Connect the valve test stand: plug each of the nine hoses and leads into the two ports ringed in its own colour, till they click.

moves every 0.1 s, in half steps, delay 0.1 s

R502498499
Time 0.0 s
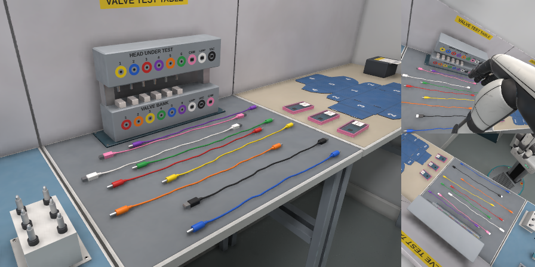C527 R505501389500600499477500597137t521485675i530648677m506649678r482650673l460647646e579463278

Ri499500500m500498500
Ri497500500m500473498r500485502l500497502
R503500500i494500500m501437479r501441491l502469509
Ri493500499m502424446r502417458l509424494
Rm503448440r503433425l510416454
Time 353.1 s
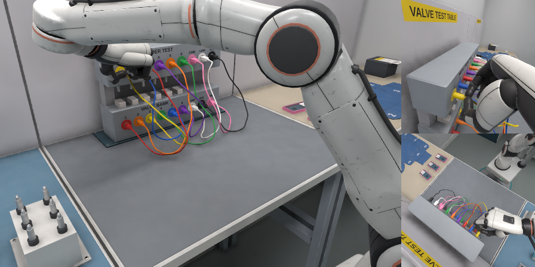C527 R450563456487582556578473557000t523556655i526576658m509562600r486557589l470556580e531521358

Rt502507496m500500499
R497498505t501503498i501496498l500500499
R504498499500498500500t500499500i501500500m500500501r500499501l500499501
R506498495i500501500m500500501
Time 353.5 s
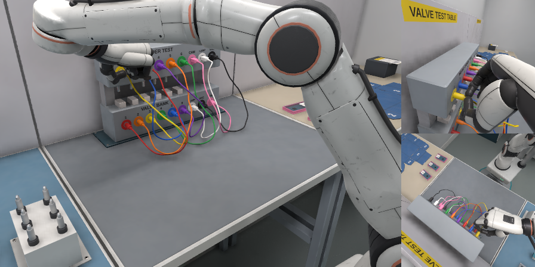C527 R450563456487582556577473557000t523556655i526576658m509562598r486558588l470557579e531520358

R508498494t500498500i500502500
R510492490t500497500i499503500
R513484487t500499500i499501500
R518472480t500494500i499506499m500500503r500500502l501500502
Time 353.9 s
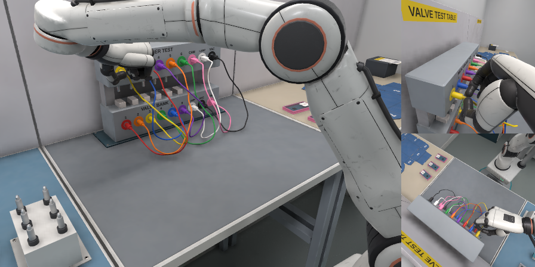C527 R450563455486582556577473558000t523554655i526578658m509562599r486557589l469556580e533519357

R522462474t501489500i499511499r500500503
R530452465t500485500i498515499m500500503r500500503l500500503
R539448453t500484500i498516499m500500503r500500503
R548444442494492502500t495484510i497516508l500500502
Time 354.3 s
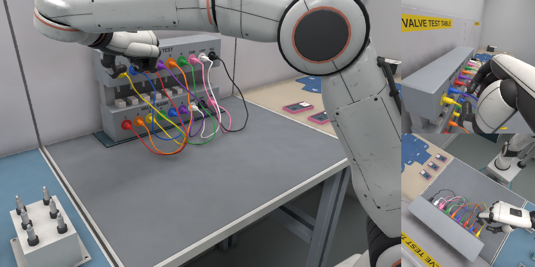C527 R455555449486582556577473558012t524543655i525590657m509562602r486557592l470556583e539515354

R556442433486482501500t496486517i497516518
R564440429477474503500t499483518i499516519m500500501
R565442425471466503500t503485511i500512511
R565446425469464500500t501491505i500507504
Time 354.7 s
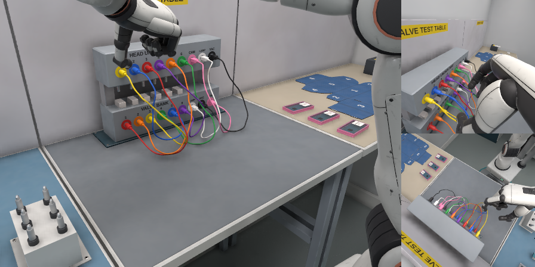C527 R466543435478586546569481569045t520522672i521613674m509562605r486557594l470556585e558506345

R561450426467466498500t501497501
R548460442475474498500t499499500i500501500
R535472461485484497500
R519486479492492499500
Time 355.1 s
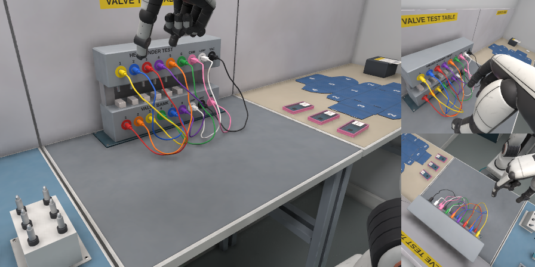C527 R478533418470593521550497587057t522513677i521620678m509562605r486557594l470556585e579503338

hold
hold
hold
hold
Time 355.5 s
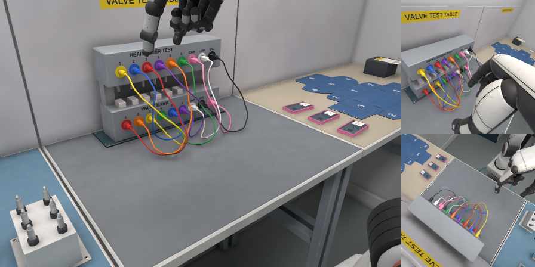C527 R480531415469594516546500589058t521513676i521620678m509562605r486557594l470556585e581503337

hold
hold
R501500502
hold
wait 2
